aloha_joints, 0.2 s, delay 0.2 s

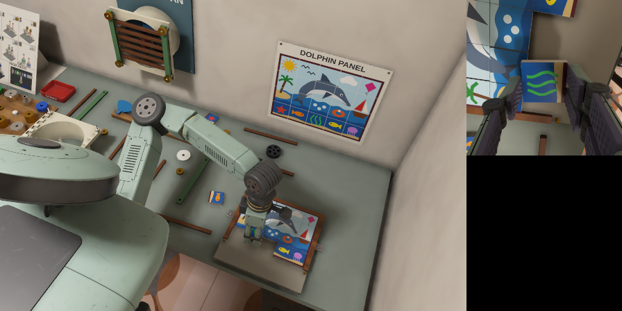R joints -18 110 74 125 64 92 -29, 460 -276 70, 0 1 -100, -99 -15 0, 44. Torso joints 591. Base. Camera -91 -403 1040, 61 23 -76, 39 -92 4
[-0.311, 1.919, 1.283, 2.182, 1.122, 1.601, -0.512, 0.37, 0.591, 0.000, 0.000, 0.000]

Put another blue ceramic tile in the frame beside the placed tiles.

[-0.171, 1.904, 1.348, 2.144, 1.175, 1.567, -0.439, 0.32, 0.591, 0.000, 0.000, 0.000]
